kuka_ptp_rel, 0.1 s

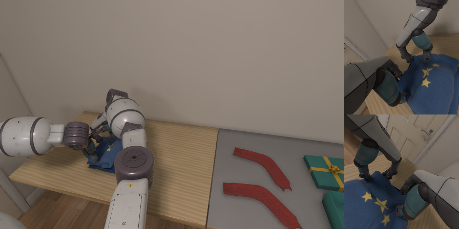R joints 127 -20 -84 29 115 -81 -66, 789 370 74, 0 -9 -100, -41 91 -8, 32, tips 22 30 153, 30 82 154, 6 84 154. L joints 143 65 -107 125 63 -101 125, 671 352 74, 8 -7 -99, -41 -91 3, 38, tips 23 -27 153, 30 -85 154, 6 -86 154. Torso joints 269. Camera 226 -301 752, 75 37 -56, 42 -91 -4

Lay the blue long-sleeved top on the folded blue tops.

R: PTP_REL {A1 0.00, A2 -0.15, A3 -0.02, A4 -0.23, A5 0.00, A6 -0.03, A7 -0.08}
R: GRIP(6.4)
L: PTP_REL {A1 -0.01, A2 0.06, A3 0.00, A4 0.00, A5 -0.02, A6 0.04, A7 -0.04}
L: GRIP(20.0)
L: SET_thumb({thumb_x 0.7, thumb_y -4.2, thumb_z -1.5})
L: SET_index({index_x 0.0, index_y 2.3, index_z -0.9})
L: SET_middle({middle_x 0.0, middle_y 1.4, middle_z -1.0})
